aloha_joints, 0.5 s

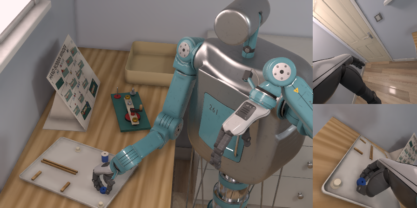R joints 22 -1 -19 87 -34 -106 90, 464 -232 19, 0 0 -100, 18 -98 0, 21, tips 15 28 125, 24 65 126, 7 64 125. L joints 107 55 -51 116 84 -111 54, 425 267 504, 0 0 -100, -100 0 0, 96, tips 15 12 123, 21 -106 124, 4 -106 125. Torso joints 343. Base. Camera 1133 766 1188, -56 -62 -55, -76 65 5
[1.861, 0.968, -0.898, 2.017, 1.459, -1.935, 0.943, 1.00, 0.015, 0.012, 0.123, 0.021, -0.106, 0.124, 0.004, -0.106, 0.125, 0.388, -0.024, -0.333, 1.512, -0.588, -1.842, 1.569, 0.22, 0.015, 0.028, 0.125, 0.024, 0.065, 0.126, 0.007, 0.064, 0.125, 0.343, 0.000, 0.000, 0.000]

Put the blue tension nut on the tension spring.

[1.861, 0.969, -0.898, 2.017, 1.459, -1.936, 0.943, 1.00, 0.015, 0.012, 0.123, 0.021, -0.106, 0.124, 0.004, -0.106, 0.125, 0.388, -0.023, -0.333, 1.539, -0.586, -1.865, 1.551, 0.04, 0.018, 0.055, 0.115, 0.022, 0.051, 0.121, 0.005, 0.051, 0.120, 0.343, 0.000, 0.000, 0.000]
